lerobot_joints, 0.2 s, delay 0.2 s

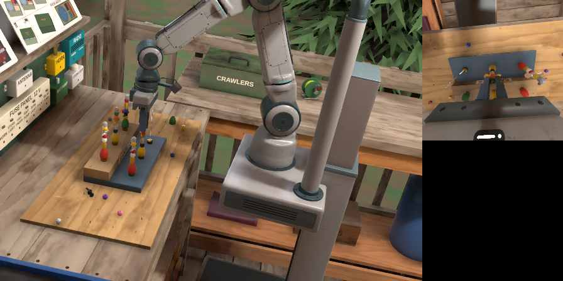R joints -16 14 10 117 -3 49 22, 438 170 145, 0 0 -100, -9 100 0, 12. Torso joints 518. Base. Camera -1 1448 865, 16 -86 -48, -96 -25 14
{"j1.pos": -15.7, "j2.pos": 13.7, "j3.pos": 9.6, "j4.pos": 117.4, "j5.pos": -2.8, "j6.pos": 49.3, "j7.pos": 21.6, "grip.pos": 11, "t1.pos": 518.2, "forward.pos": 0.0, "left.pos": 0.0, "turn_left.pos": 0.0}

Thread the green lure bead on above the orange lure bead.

{"j1.pos": -15.7, "j2.pos": 13.6, "j3.pos": 9.6, "j4.pos": 117.3, "j5.pos": -2.8, "j6.pos": 49.4, "j7.pos": 21.6, "grip.pos": 28, "t1.pos": 518.2, "forward.pos": 0.0, "left.pos": 0.0, "turn_left.pos": 0.0}
